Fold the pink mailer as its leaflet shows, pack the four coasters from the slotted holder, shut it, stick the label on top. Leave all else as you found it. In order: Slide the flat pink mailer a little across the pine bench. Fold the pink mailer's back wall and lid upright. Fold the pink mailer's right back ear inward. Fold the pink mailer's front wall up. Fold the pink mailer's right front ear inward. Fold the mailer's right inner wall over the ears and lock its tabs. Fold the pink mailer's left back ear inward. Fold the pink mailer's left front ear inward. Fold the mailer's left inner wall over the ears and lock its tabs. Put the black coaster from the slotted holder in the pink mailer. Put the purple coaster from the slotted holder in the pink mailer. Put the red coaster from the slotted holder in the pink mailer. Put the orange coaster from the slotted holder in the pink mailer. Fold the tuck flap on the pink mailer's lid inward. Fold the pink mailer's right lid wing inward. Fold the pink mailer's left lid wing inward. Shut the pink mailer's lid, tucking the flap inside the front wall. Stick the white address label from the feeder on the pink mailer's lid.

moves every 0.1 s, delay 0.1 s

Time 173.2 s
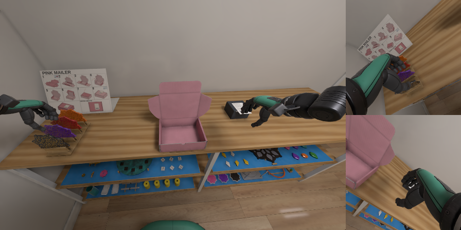C542 R579581336496598521482479596052t515513624i521580625m504581625r487581622l473583609e629532230 L376586330500600500501500400044t515483624i521424625m504424625r487423622l473421610e375515224 E500537

hold
hold
hold
hold
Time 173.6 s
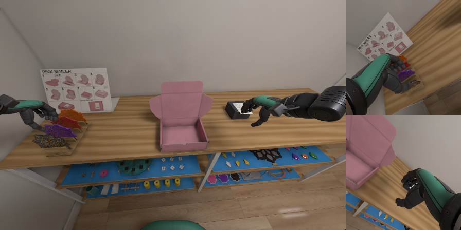C542 R579581336496598521482479596052t515513624i521580625m504581625r487581622l473583609e629532230 L376586330500600500501500400044t515483624i521424625m504424625r487423622l473421610e376515224 E500537

L479505499500497500500
L461509498500494500500
L459515497500494500500
L466518497500495500500
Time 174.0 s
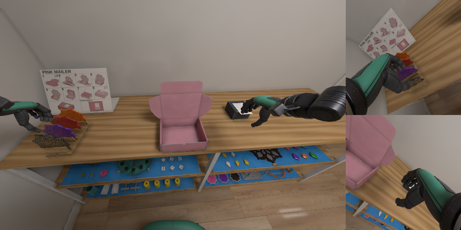C542 R579581336496598521482479596052t515513624i521580625m504581625r487581622l473583609e630532230 L368588329500600500505500400044t515483624i521424625m504424625r487423622l473421610e376516224 E500537

L480512498
hold
L500500500
hold
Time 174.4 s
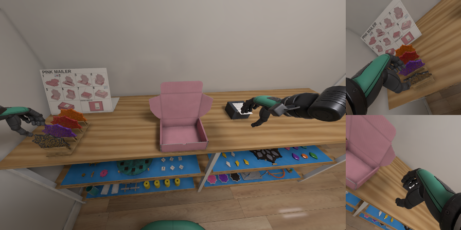C542 R579581336496598521482479596052t515513624i521580625m504581625r487581622l473583609e630532230 L359594328501600500510500400044t515483624i521424625m504424625r487423622l473421610e375520225 E500537

L500502500t500498500i500502500m500503500r500503500l500501500
L499514500t500496500i500504500m500505500r500505500l500503500
L499527500t500496500r500505500
L498533500t500496500i500504500m500505500r500505500l500503500
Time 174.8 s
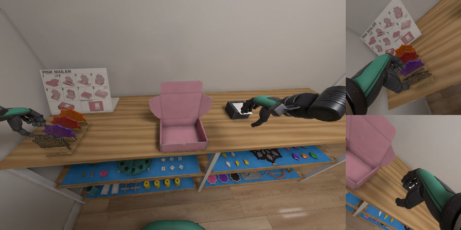C542 R579581336496598521482479596052t515513624i521580625m504581625r487581622l473583609e630532230 L359598329500600500510500400039t515480624i521426625m504427625r487427622l473423610e374523226 E500537

L499531501t500497500i500504500m500505500r500505500l500504500
L499519500t500497500m500505500r500505500
L500506500t500497500i500504500m500505500r500506500l500504500
Lt500497500m500505500r500506500l500504500
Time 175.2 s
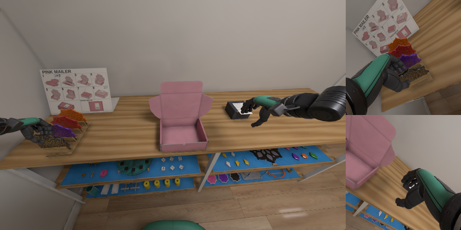C542 R579581336496598520482479596052t515513624i521580625m504581625r487581622l473583609e630532230 L358608329501600500510500400030t515477624i521431625m504433625r487433622l473427610e374527228 E500537

Lt500496500i500503500m500505500r500506500l500504500
Lt500496500i500503500m500505500r500506500l500505500
Lt500496500i500503500m500505500r500506500l500505500
Lt500496500i500503500m500505500r500506500l500506500
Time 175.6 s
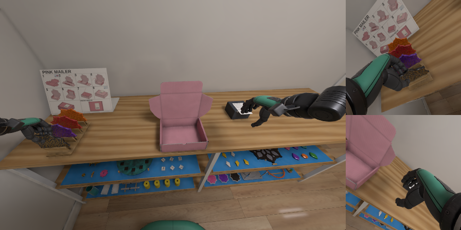C542 R579581336496598521482479596052t515513624i521580625m504581625r487581622l473583609e630532230 L358608329500600500510500400021t515473624i521434625m504439625r487440622l473432610e373527228 E500537

Lt500496500i500503500m500505500r500506500l500506500
Lt500496500i500503500m500505500r500506500l500506500
Lt500496500i500503500m500505500l500506500
Lt500496500i500504500m500505500l500506500
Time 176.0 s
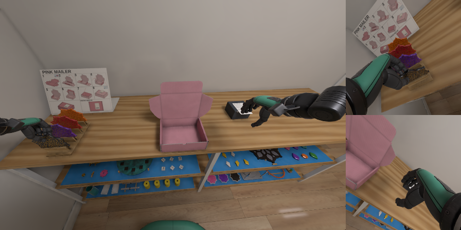C542 R579581336496598521482479596052t515513624i521580625m504581625r487581622l473583609e630532230 L358608329500600500510500400013t515469624i521438625m504444625r487446622l473439610e373527228 E500537

Lt499500500l500506500
Li500504501m500501500
L500499500i500504501
L500492500i500505500
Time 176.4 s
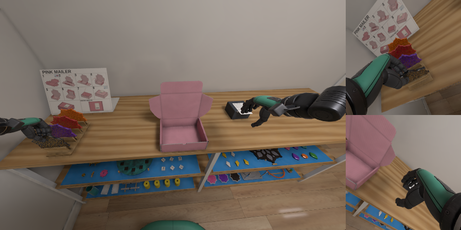C542 R579581336496598521482479596052t515513624i521580625m504581625r487581622l473583609e630532230 L358608329500600500510500400009t515469625i521442626m504448626r487448622l473446610e373527228 E500537

L500482500i500507500
L500470499t501487496i499506497m500504498r501503499l500504500
L500461499t503475491i499511494m501507496r501504498
L501456499t504467486i499515492m501510495r501504498l500500499
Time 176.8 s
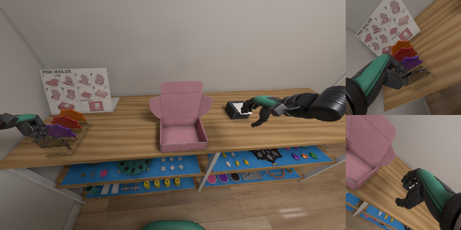C542 R579581336496598520482479596052t515513624i521580625m504581625r487581622l473583609e630532230 L358601329500600500510500400003t515467624i521449626m504448625r487449622l472447610e374523226 E500537

L501457500t504475488i499513494
L500472500t500505503i499500502m499498502r500498501
Lt500504504i498501501
Lt500502503
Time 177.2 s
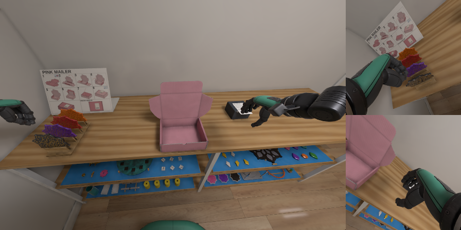C542 R579581336496598521482479596052t515513624i521580625m504581625r487581622l473583609e630532230 L358584329500600500510500400000t515458622i521448626m504451624r488451621l473447609e375518224 E500537

Lt500498500
Lt501496499i500503499
hold
Lt501497499m500501500
Lm500501499
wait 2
L500504500r500499500
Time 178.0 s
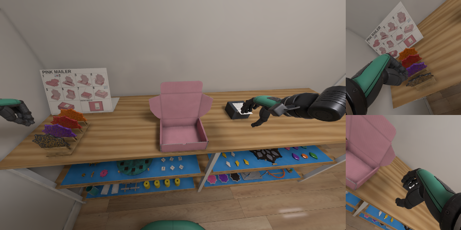C542 R579581336496598521482479596052t515513624i521580625m504581625r487581622l473583609e630532230 L358585329500600500510500400000t515458624i521449626m504450625r488450621l473447609e375518224 E500537

L500507500t501501500i500499500m500496501r499495501l499496501
L500509500t500511500i500489500m500487501r499486501l499488501
L500510500t500518500i501484500m500484500r500482501l500483501
L500510500t500517500i500484500r501487500l501488500
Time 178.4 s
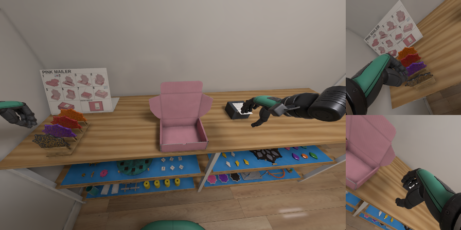C542 R579581336496598521482479596052t515513624i521580625m504581625r487581622l473583609e630532230 L358588329500600500510500400012t515467624i521440626m504440625r487438622l472437610e375519224 E500537

L500509500i500489500m500489500r500492499l501492500
L500509500r500496499l500495499
L500510500500501500500
L500510500r500498500
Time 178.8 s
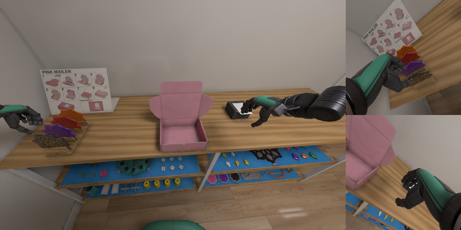C542 R579581336496598521482479596052t515513624i521580625m504581625r487581622l473583609e630532230 L358593329500600500509500400033t515477624i521430626m504429625r488429622l472428609e374521225 E500537

L500508500l500499500
L500505500
hold
hold
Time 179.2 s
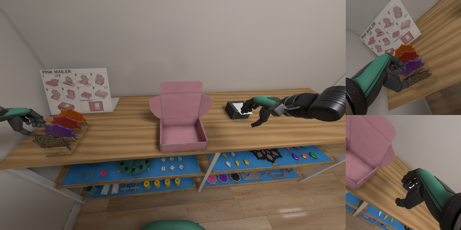C542 R579581336496598521482479596052t515513624i521580625m504581625r487581622l473583609e630532230 L358595329500600500509500400034t515478624i521430626m504429626r488429622l472427609e374522225 E500537

hold
L500513500t500495501i500507500m500506500r500505500l500505500
L500527500
L500533500t500495500i500507500r500505500l500505500
L499530500t500494500i500507500m500506500r500505500l500505500
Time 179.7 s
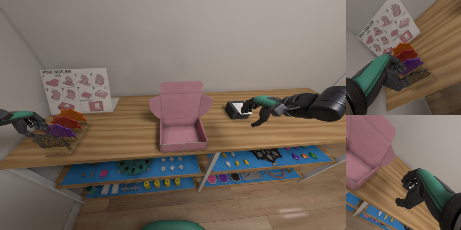C542 R579581336496598521482479596052t515513624i521580625m504581625r487581622l473583609e630532230 L358602329500600500509500400024t515474625i521435626m504434626r488433622l472431609e374526227 E500537

L500518500t500494500i500507500m500506500r500505500l500505500
L501506500t500495500i500507500m500506500r500505500l500505500
Lt500494499i500508499m500506499r500505500l500505500
Lt500494499i500507499m500506499r500505500l500505500
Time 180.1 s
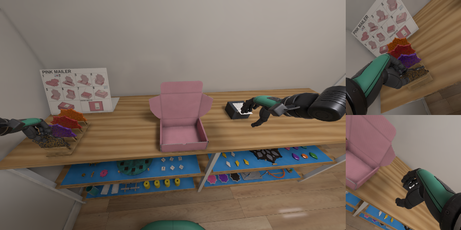C542 R579581336496598521482479596052t515513624i521580625m504581625r487581622l473583609e630532230 L359609329501600500509500400011t515468625i521443626m504440626r488438622l472437609e373528228 E500537

Lt500495500m500505500r500505500l500505500
Lt500501500i500501500m500504501r500505500l500505500
Lm500505500r500505500l500505500
Lt501487495i499508497m501502498r500508500l500508500
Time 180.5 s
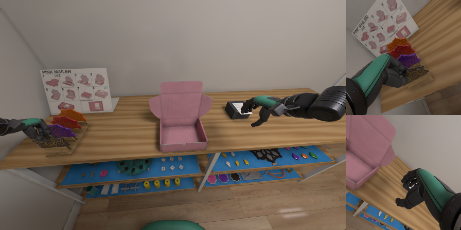C542 R579581336496598521482479596052t515513624i521580625m504581625r487581622l473583609e630532230 L359609329500600500509500400005t515466625i522446626m503446626r488445622l472443609e373528228 E500537

Lt503474490i498514494m501504497
Lt504465484i498518492m501505496r501507498
Lt504467485m500506497r501507497
Lr502508496l501502499
